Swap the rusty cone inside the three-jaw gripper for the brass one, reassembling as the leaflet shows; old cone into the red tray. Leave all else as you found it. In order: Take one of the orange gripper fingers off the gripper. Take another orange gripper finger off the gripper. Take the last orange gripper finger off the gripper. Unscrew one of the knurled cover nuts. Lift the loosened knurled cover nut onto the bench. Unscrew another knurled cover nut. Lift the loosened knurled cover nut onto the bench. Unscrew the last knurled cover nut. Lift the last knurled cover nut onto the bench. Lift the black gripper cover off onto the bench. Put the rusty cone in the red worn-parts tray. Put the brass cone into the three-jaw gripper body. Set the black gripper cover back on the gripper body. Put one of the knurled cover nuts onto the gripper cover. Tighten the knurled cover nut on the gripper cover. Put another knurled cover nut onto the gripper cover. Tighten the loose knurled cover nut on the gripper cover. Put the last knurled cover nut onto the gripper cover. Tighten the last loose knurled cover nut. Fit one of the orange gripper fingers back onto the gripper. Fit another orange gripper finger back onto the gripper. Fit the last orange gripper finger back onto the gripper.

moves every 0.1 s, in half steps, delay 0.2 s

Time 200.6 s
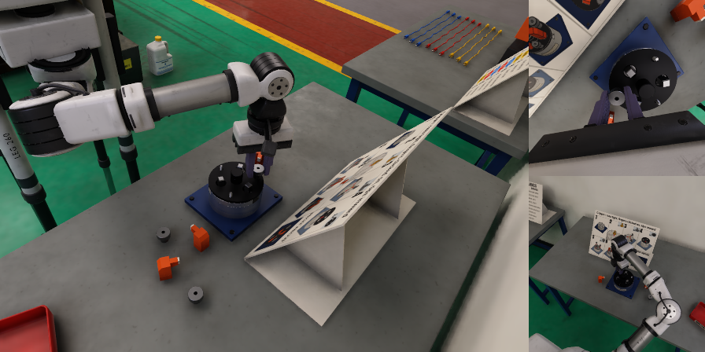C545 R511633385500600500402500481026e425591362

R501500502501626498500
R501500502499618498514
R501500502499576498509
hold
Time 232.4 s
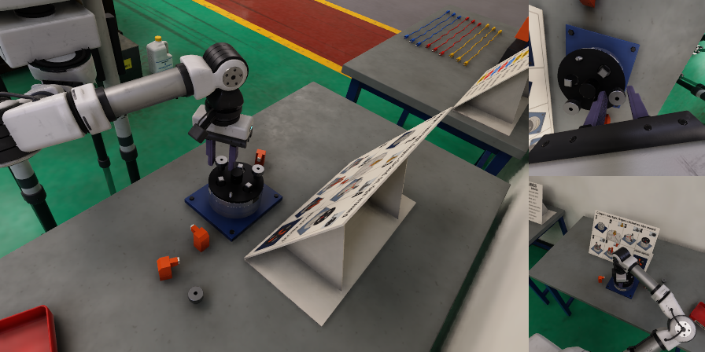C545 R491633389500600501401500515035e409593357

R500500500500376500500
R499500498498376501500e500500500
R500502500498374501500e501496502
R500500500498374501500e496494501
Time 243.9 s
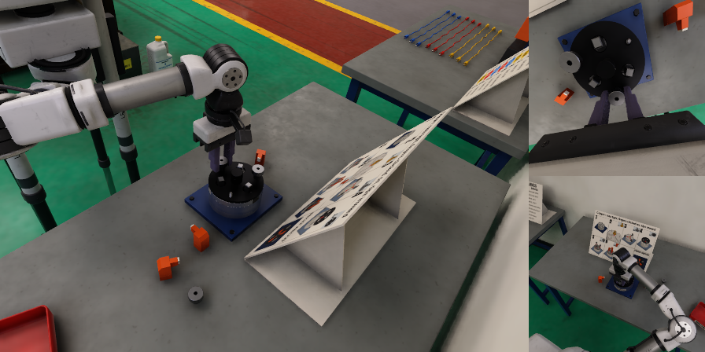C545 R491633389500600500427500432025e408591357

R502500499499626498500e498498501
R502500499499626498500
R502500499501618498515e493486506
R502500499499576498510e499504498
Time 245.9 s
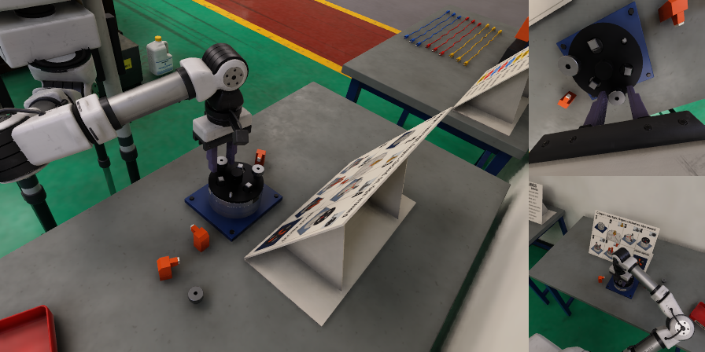C545 R491633389500600500429500430035e411599355

R500500500500380500500
R500500500500380500500e500498500
R500500500500380500500
R500500500498380501500e499492502
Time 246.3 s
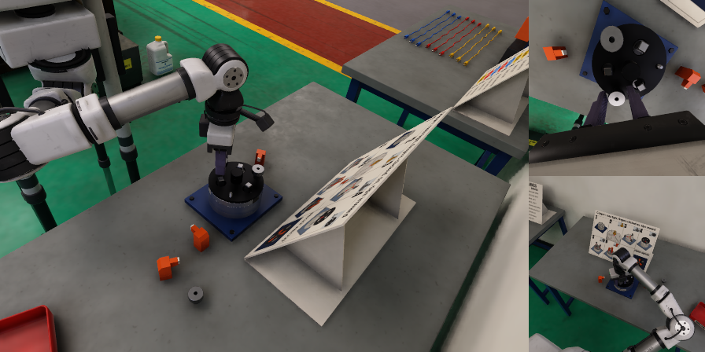C545 R491633389500600500506500400035e411599355

R500502500498382501500
R499500498498382501500e499494502
R500500500500380500500e498496501
R500498500500380500500e497490503
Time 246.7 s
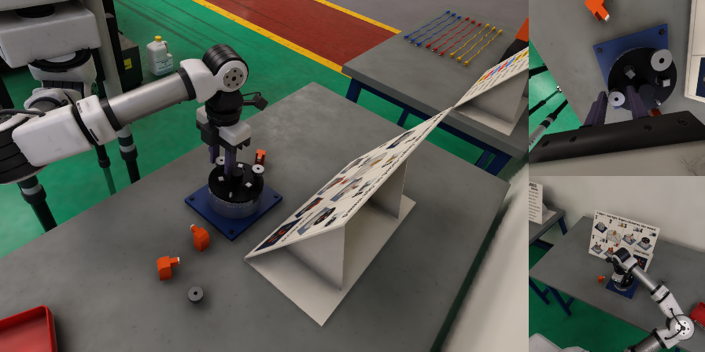C545 R491633389500600500579500439035e411600354

R500500500500380500500e502502499
R500500500498380501500e502500501
R500500500498388501479
R500500500498428501500
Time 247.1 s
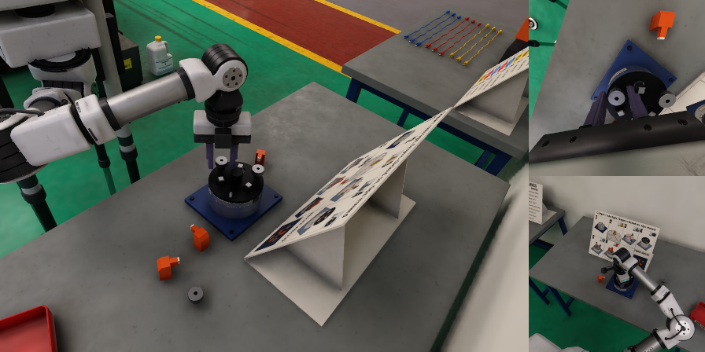C545 R491633389500600500598500520035e411599355

R500500500501472502500
hold
hold
hold
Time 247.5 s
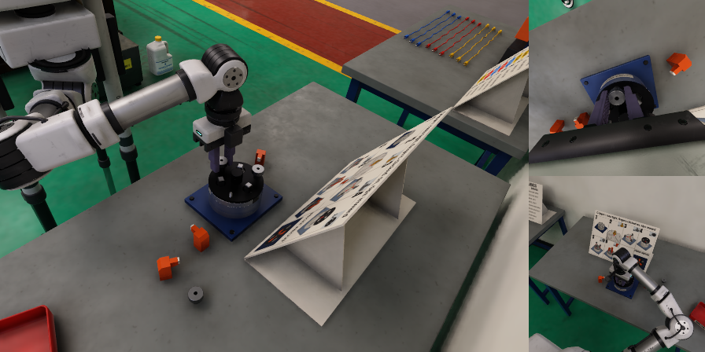C545 R491633389500600500574500567026e412601354

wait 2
R500500500500548500500
R500500500500596500500e482458511
R500500500500620500500
R500500500502622499500
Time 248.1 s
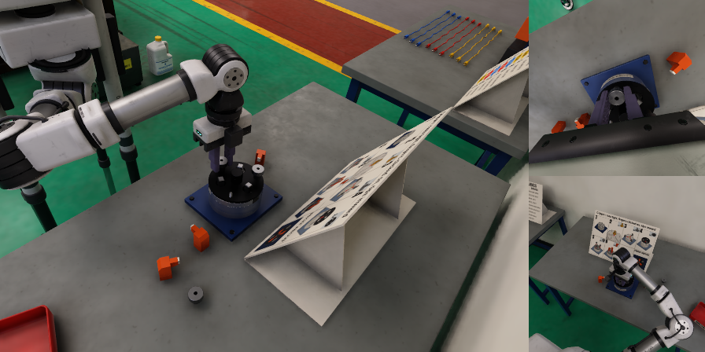C545 R491633389500600500581500558025e412600354

R501500502501622498500e488474510
R501500502499622498500e493484506
R501500502499622498500e500500500
R502500501499622498500e498498501
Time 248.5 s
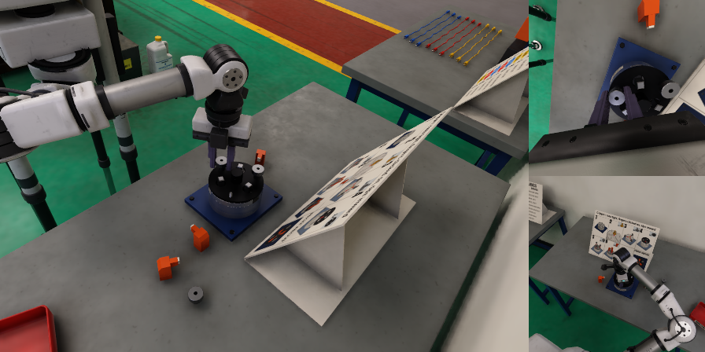C545 R491633389500600500597500476025e408591357

R502500501499620498500e500500500
R502500501499620498500e499502498
R502500499499622498500e498498501
R502500499499622498500e498502499
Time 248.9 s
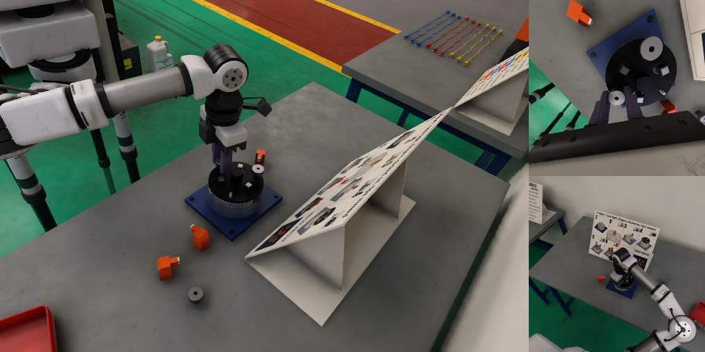C545 R491633389499600500544500410025e408591358

R502500499499622498500e498498501
R502500499499622498500e500500500
R502500499499622498500e500500500
R502500499499618498500e500500500
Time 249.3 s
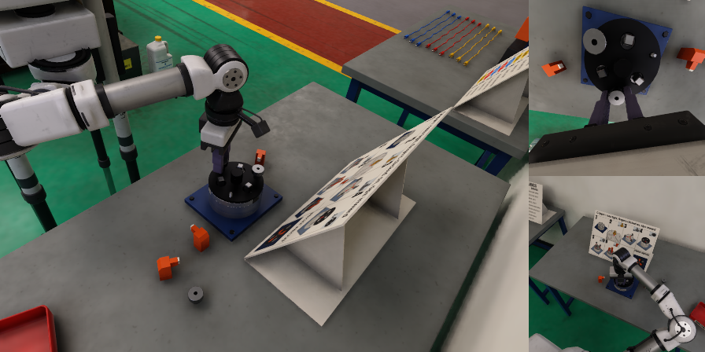C545 R491633389499600501460500408025e408591358

R502500499499604498500e497492503
R502500499500588500500e502504499
R500500500500580500500
R502500499500572500500e500500500
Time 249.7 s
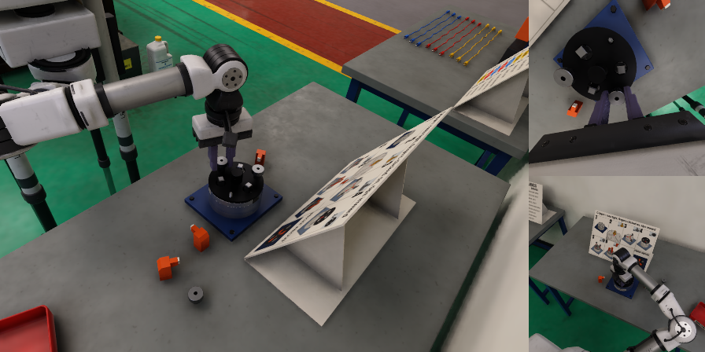C545 R491633389500600500409500458025e408590358

R500500500500546500500
hold
hold
hold
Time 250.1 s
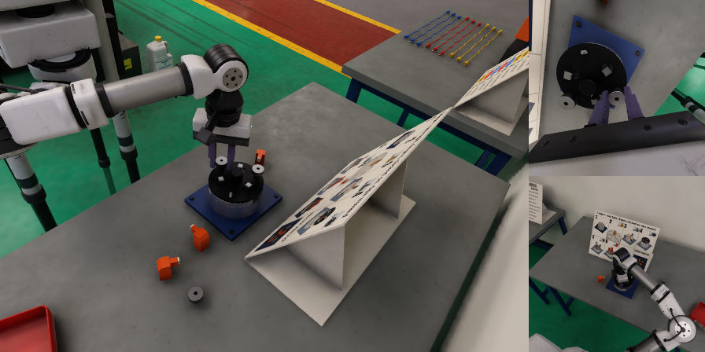C545 R491633389500600500401500510025e408590358

R502500499500502500514
R502500499500502500513
hold
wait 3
R498492501
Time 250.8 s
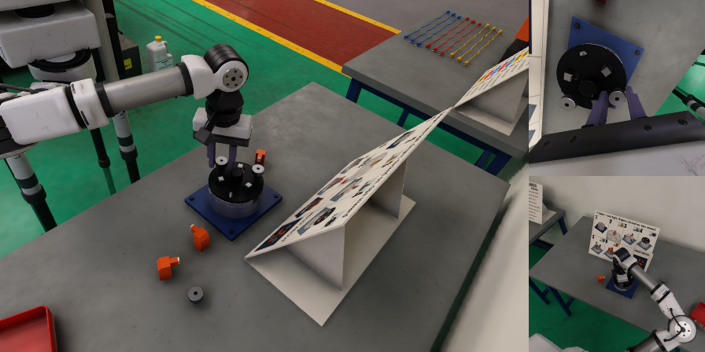C545 R491633389500600500401500512031e408590358

R498480501
R499464498
R501448496500498500500e504486507
R498452486500486500500
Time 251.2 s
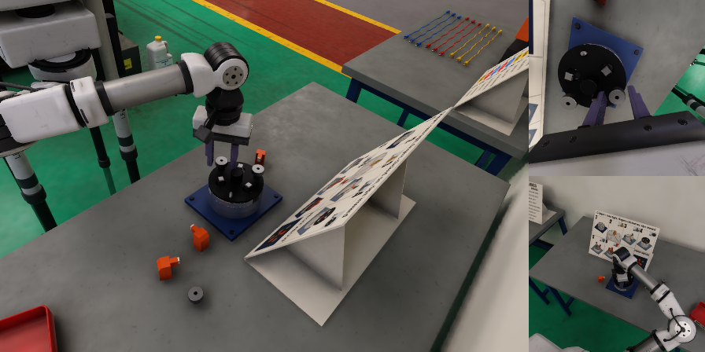C545 R491632389500600500401500512038e408589358

R497472470500470500500
R495496447500452500500
R494510429500436500500
R493518417500424500500
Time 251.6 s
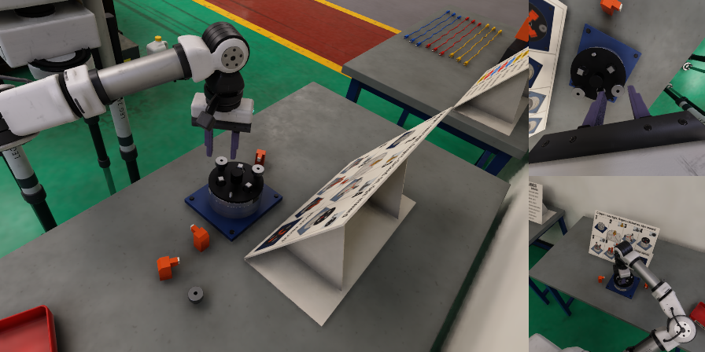C545 R491623387500600500400500506038e408588359

R493522412498418501500e479530485
R493524410498418501500e478520490
R493522410498418501500e476504496
R493522410500418500500e482508495
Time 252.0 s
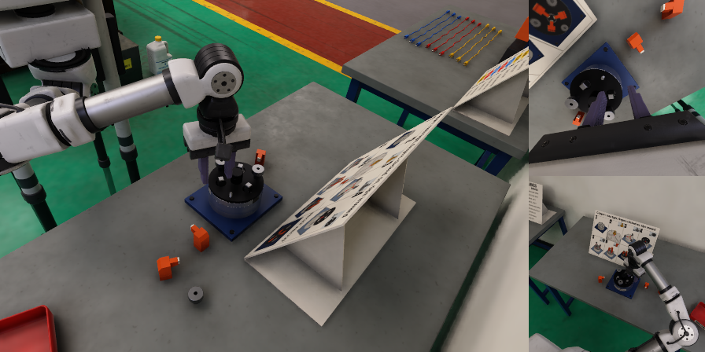C545 R489626370500600501412500453038e405596355

R493520410498418501500e488516493
R492522413500416500500e491508496
R492522413500416500500e495508497
R491520411498418499500
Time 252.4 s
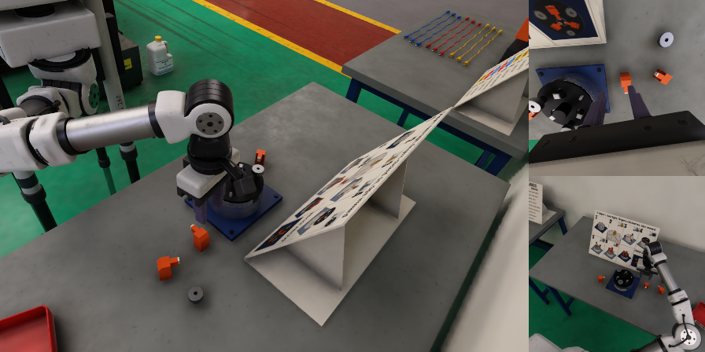C545 R488631351500600501452500412038e402599353

R493522412498418499500e505516494
R495524416498422501500e506502500
R496522428498432501500
R495524447500450500500
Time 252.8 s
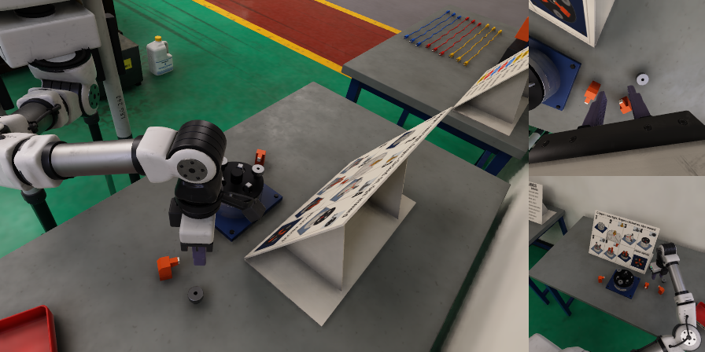C545 R486635333500600500509500400038e401602353

R497530470500470500500
R501526487
R501514498498496499500
hold
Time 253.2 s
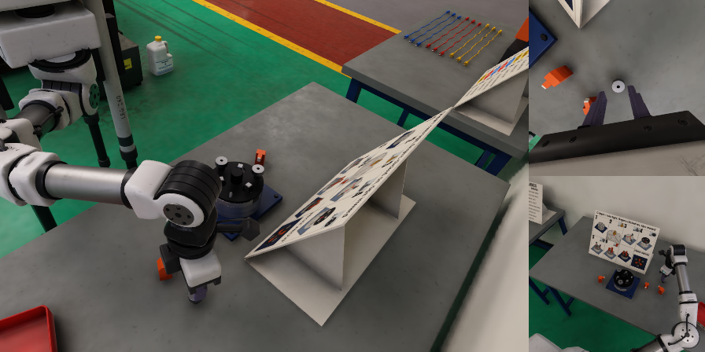C545 R485641322500600501545501411038e403604352

R498500501500500500500
R500500500
hold
hold
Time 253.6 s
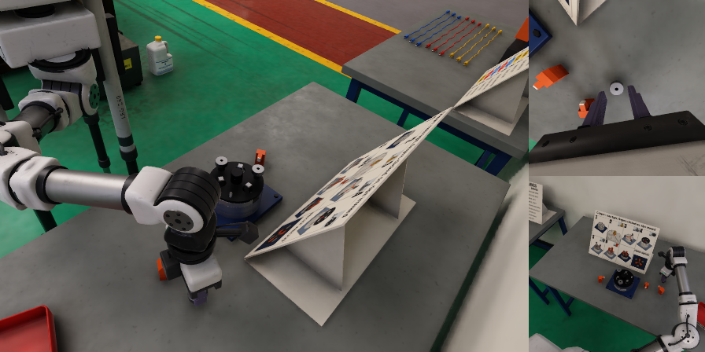C545 R485643321500600500547500412038e402605352

hold
R501508502
R501518502
R500530500
R499534498
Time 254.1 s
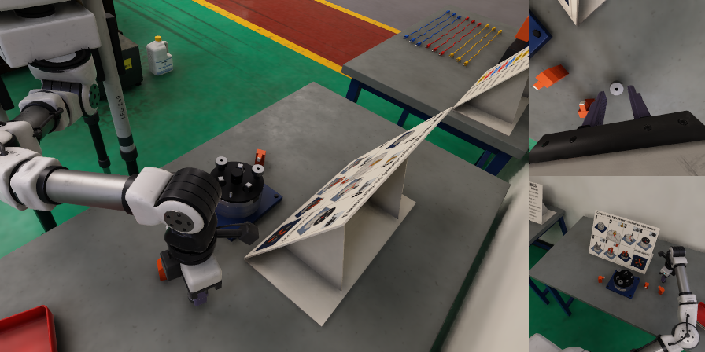C545 R485643321500600500546500411038e403605352

R500530500
R500520500
R500510500
hold
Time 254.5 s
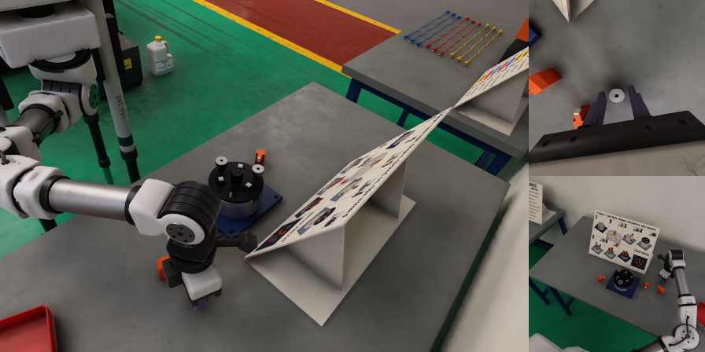C545 R485649321500600500546500411038e401608351

hold
R500500500500500500475
hold
hold
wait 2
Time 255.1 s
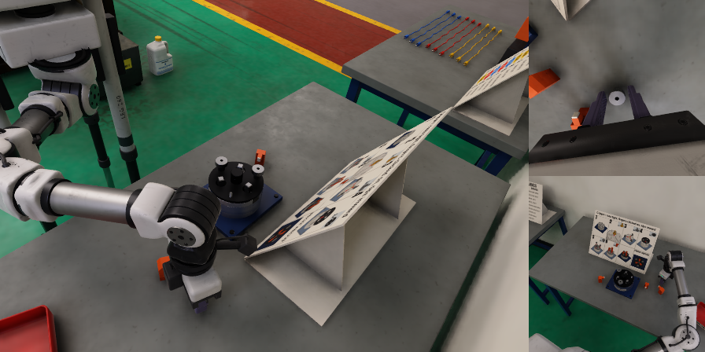C545 R485651322500600500546500411038e401609351

hold
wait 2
R500490500
R500478500
R500472500
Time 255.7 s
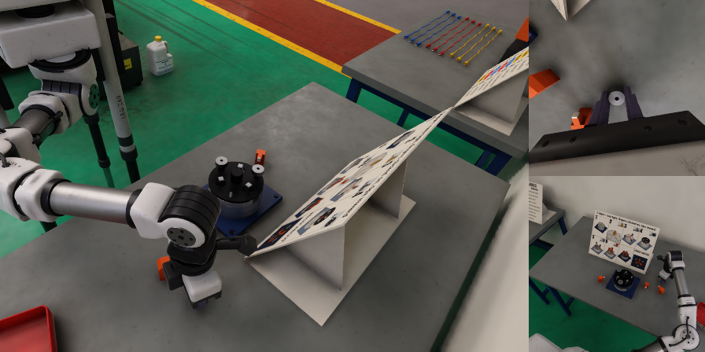C545 R485651322500600500546500411025e401609351

R500474500
R500484500
hold
hold
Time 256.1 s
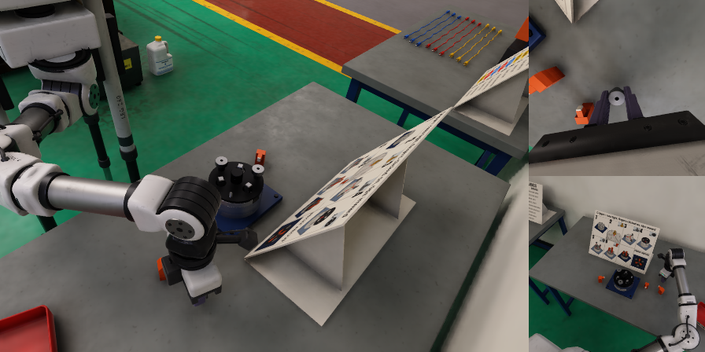C545 R485646321500600500546500411025e402606351

hold
R500486500
R501470502
R501456504500496500500
R502456508500488500500
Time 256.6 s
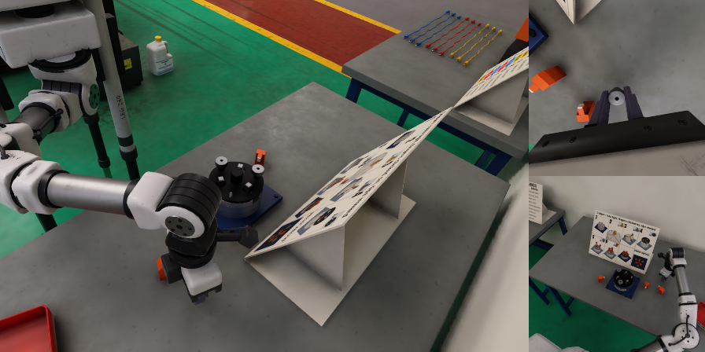C545 R485644321500600500546500411025e402606351

R507464523500468500500
R510478543500446500500
R512486557500428500500
R514486563500420500500
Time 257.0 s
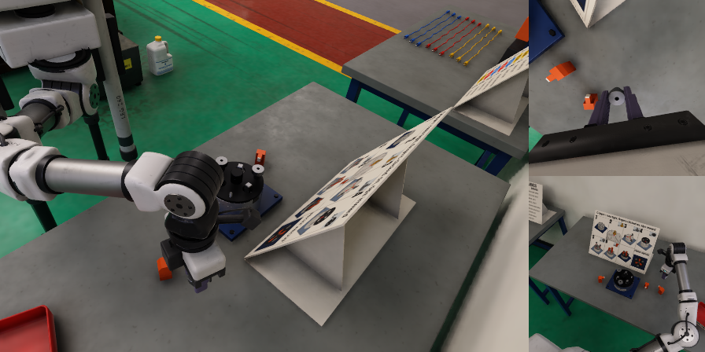C545 R486636324500600500555500417025e404602353

R515484566500416500500e502482506
R517484566501416502500e505476509
R517484566501416502500e510486505
R517486566500416500500e513502501
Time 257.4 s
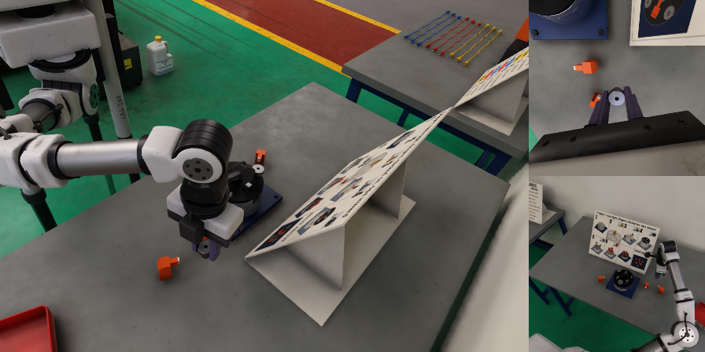C545 R488633334500600500587500451025e404600353

R515486566500414500500e515506500
R515484566500414500500e521502502
R517484566501416502500e517482510
R516486564501416502500e516476512
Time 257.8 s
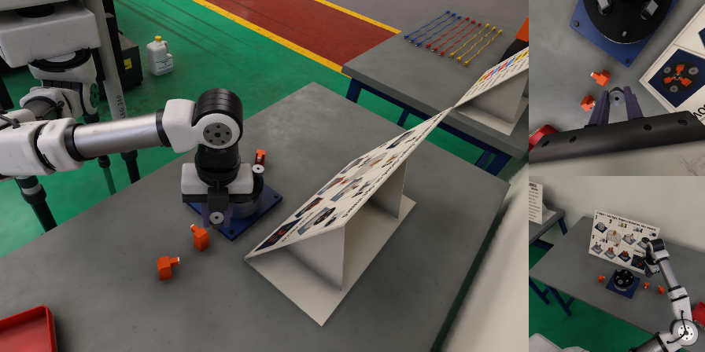C545 R492630350500600500598500518025e406599354

R514488563500418500500
R514492556500426500500
R511502545500444500500
R509508531500462500500
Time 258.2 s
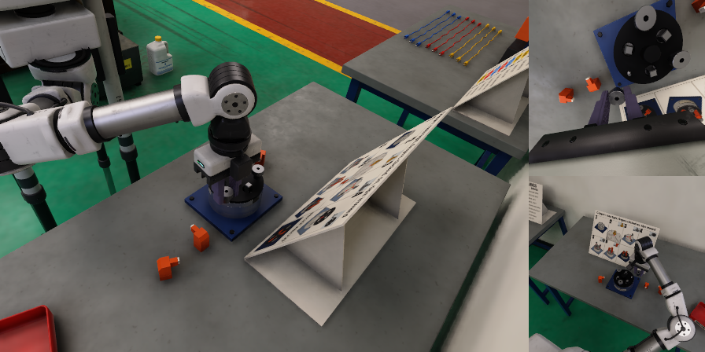C545 R495627363500600500571500571025e410596356

R502508514500480500500
R501504504
R500502500
hold
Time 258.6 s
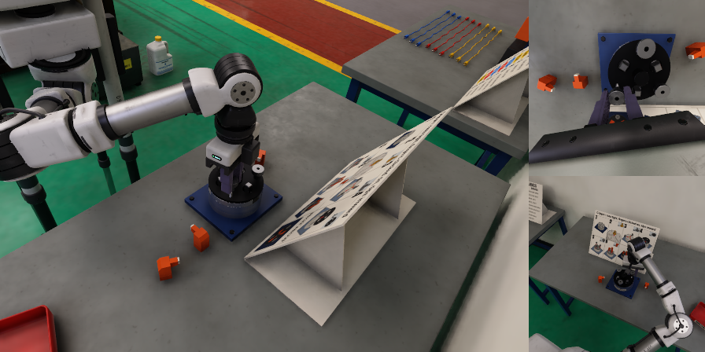C545 R497628370500600500546500589025e413598355

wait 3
R500506500
R500512500
R500516500
R500516500
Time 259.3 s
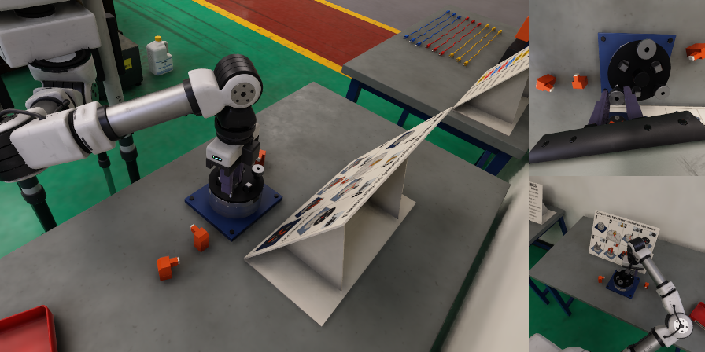C545 R497628370500600500546500589025e413599355

R500516500
R500514500
R500508500
hold
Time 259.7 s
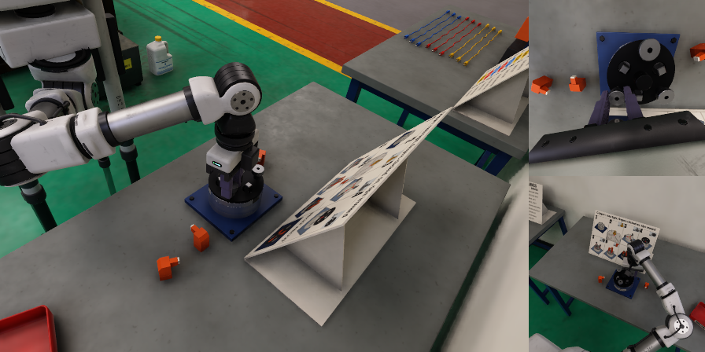C545 R497632370500600500546500589025e412600354

hold
R500504500500548500500
R500504500502598499500
R500504500502622499500
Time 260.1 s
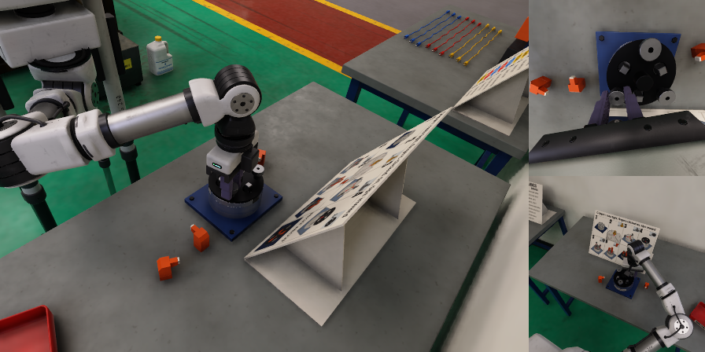C545 R497632370500600500548500588025e412601354

R500504500502624499500
R500504500502624499500
R500504500502626499500
R500504500502626499500e493482506
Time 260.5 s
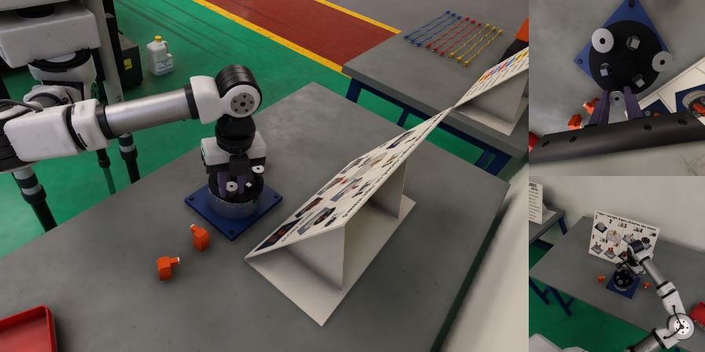C545 R497632370500600500598500522025e411595356

R500504500501626498500e495488504
R500504500499624498500e498502499
R500504500500624500500
R500504500500624500500e499506498
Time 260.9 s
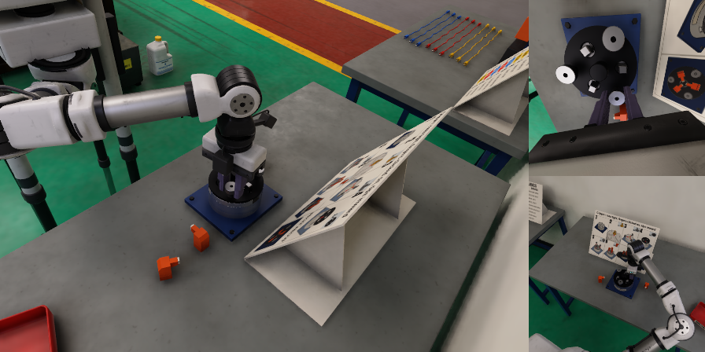C545 R497632370500600500579500438025e409590358

R500504500499626498500
R500504500501626498500e499508496
R500504500500626500500e498500499
R500504500500624500500e501508496
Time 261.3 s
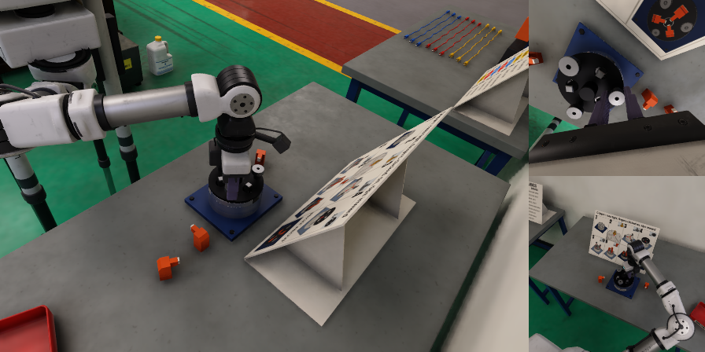C545 R497632370500600500502500400025e409590358

R500504500500624500500e498498501
R500504500502624499500e499506498
R500504500502624499500e496498501
R500502500502624499500e499504498
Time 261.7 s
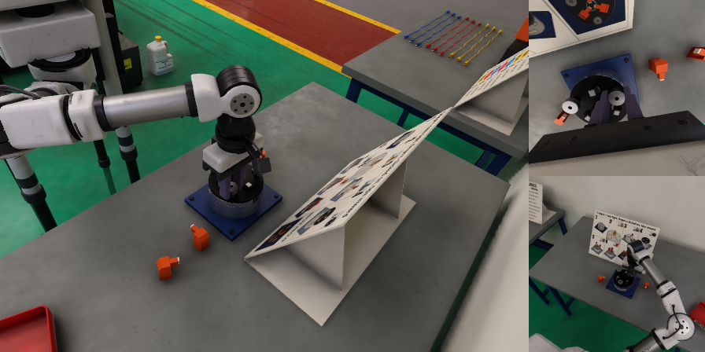C545 R497632370500600500424500435025e409590358

R501502502500626500500e498498501
R501502502500626500500e499508496
R501502502501624498500
R500502500501624498500e492478509
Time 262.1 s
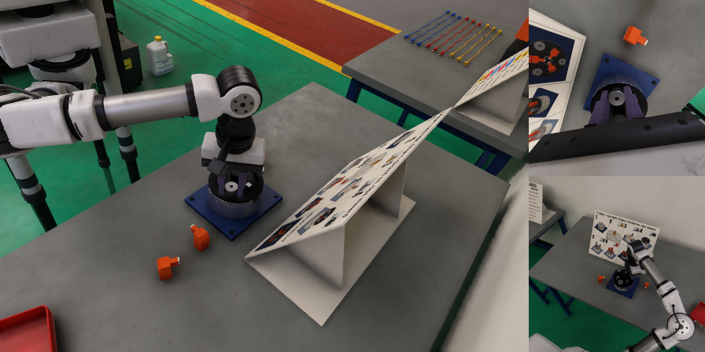C545 R497633370500600500402500518025e409590358

R500502500499616498514e493478510
R500502500500574500510
R501502502500530500500
hold
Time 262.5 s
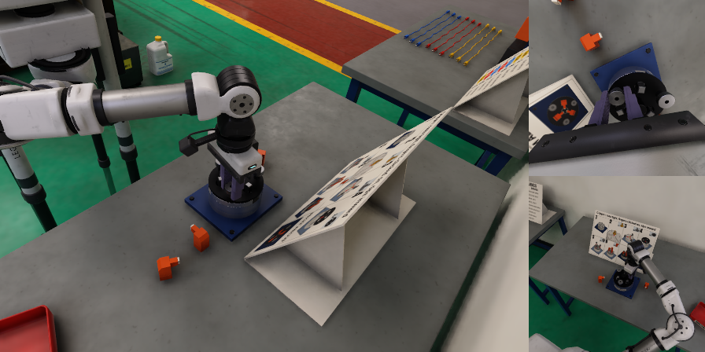C545 R497633370500600500446500584025e409587359

R500500500499492498500
R499500498500450500500
R499500498500404500500e507538481
R500500500500378500500
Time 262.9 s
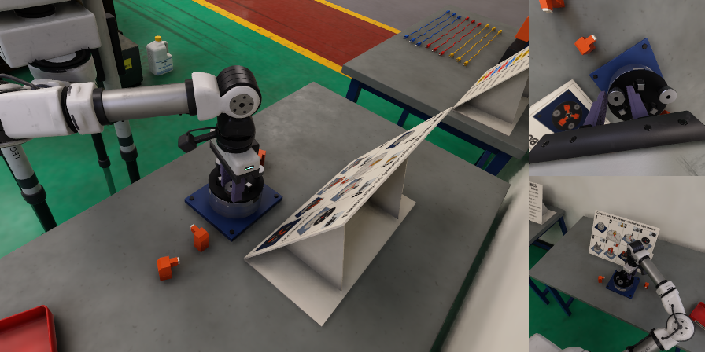C545 R497633370500600500447500585035e408587360

R500500500500374500500
R500500500498374501500
R500500500498376501500
R501500502498376501500
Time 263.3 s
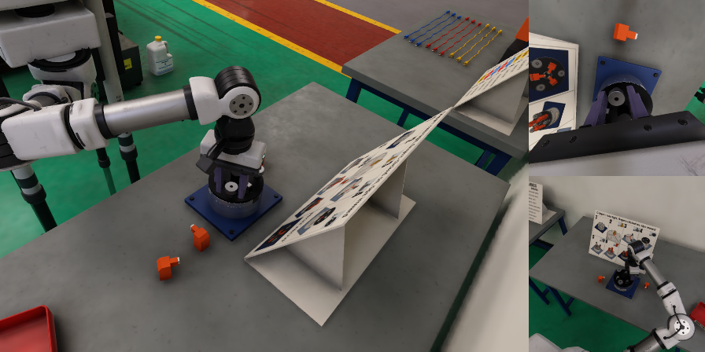C545 R497633370500600500401500516035e410594356

R500500500500374500500e508510498
R500500500501374502500
R499500498498376501500e499494502
R500502500498374501500
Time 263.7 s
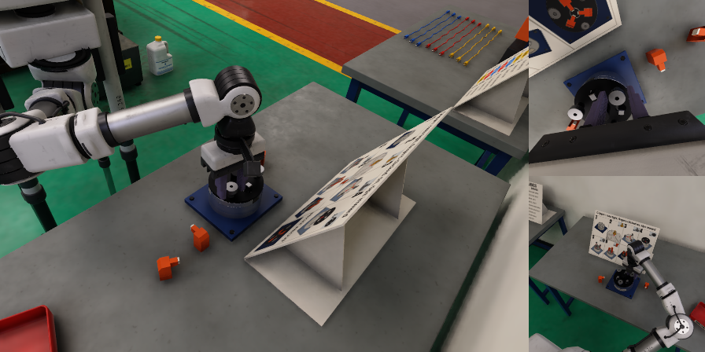C545 R497633370500600500426500433035e412599355

R500500500500374500500e496494501
R500500500500374500500e498496501
R500500500500376500500e498498501
R500500500500374500500e500498500
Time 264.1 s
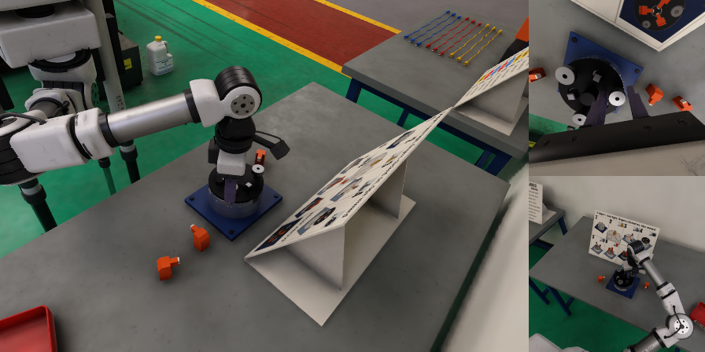C545 R497633370500600500506500400035e412600355

R500500500500374500500
R500498500498374501500e500498500
R500500500498374501500e498500501
R500500500498376501500e501496502
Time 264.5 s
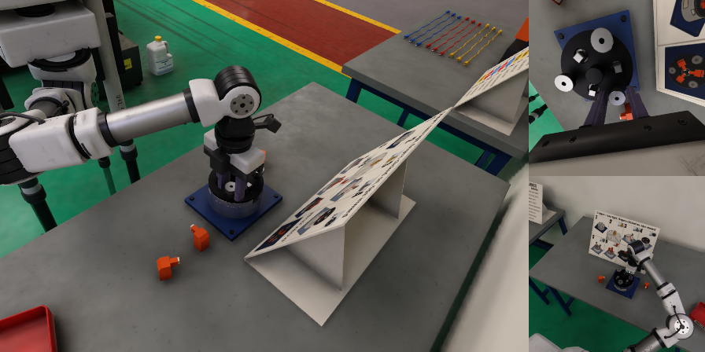C545 R497633370500600500582500442035e412599355

R500500500501376502500e500500500
R500500500501374502500e502502499
R500500500500374500500e498496501
R500500500500374500500
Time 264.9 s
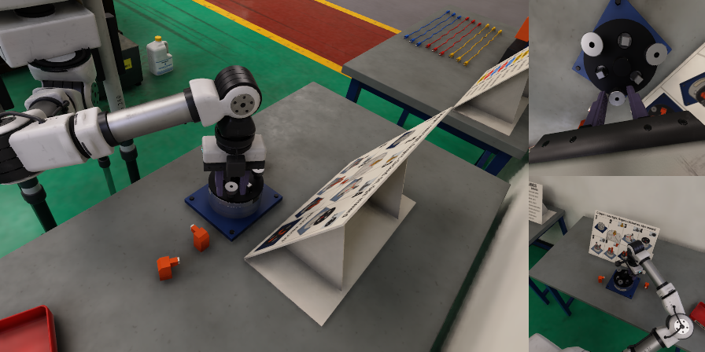C545 R497633370500600500596500527035e412599355

R500500500498374501500e504508499
R500502500498374501500e500500500
R500500500498384501479
R500498500500426500500
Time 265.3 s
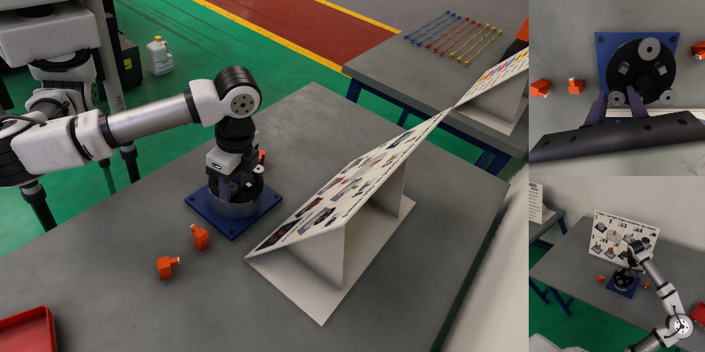C545 R497633370500600500538500592035e412600354

R500502500500470500500
R500500500
hold
hold
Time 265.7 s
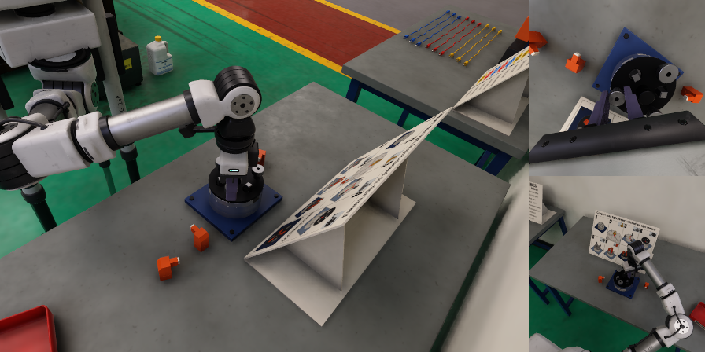C545 R497633370500600500494500600026e413601354

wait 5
R501498502
hold
hold
R501498502500550500500
R501498502502598499500e490468509
R501498502502624499500
R501498502502626499500
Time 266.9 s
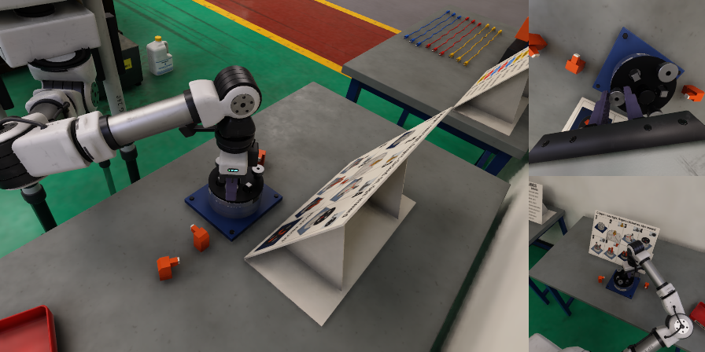C545 R497633370500600500506500600025e412601354

R501498502502626499500
R501498502502624499500
R501498502502624499500e494482508
R501498502501626498500e495488506
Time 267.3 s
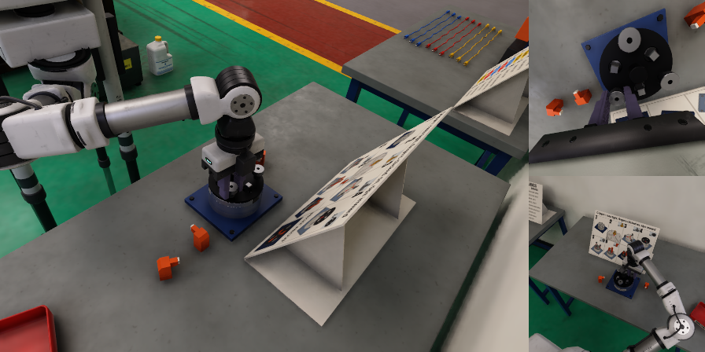C545 R497633370500600500582500558025e410593357

R501498502499626498500e499504498
R501498502499626498500
R501498502501626498500e499504498
R501498502501626498500e499506498
